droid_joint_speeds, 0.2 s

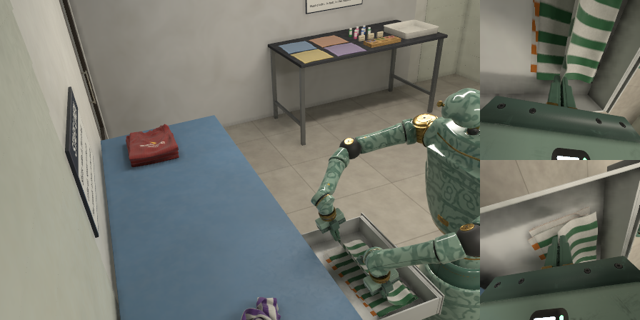R joints 88 25 -100 66 -110 96 -79, 540 -162 765, -28 8 -96, -96 0 28, 2. L joints 99 22 -120 67 -87 83 -77, 534 165 764, -28 -9 -95, -96 0 29, 2. Torso joints 252. Base. Camera 1246 1021 1986, -23 -83 -51, -94 32 -9

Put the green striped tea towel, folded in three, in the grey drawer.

[-0.11, -0.24, -0.05, -0.52, 0.06, 0.00, -0.31, 0.96, -0.19, -0.20, -0.01, -0.46, 0.04, 0.07, -0.25, 1.00, 0.000, 0.000, 0.000, 0.00]
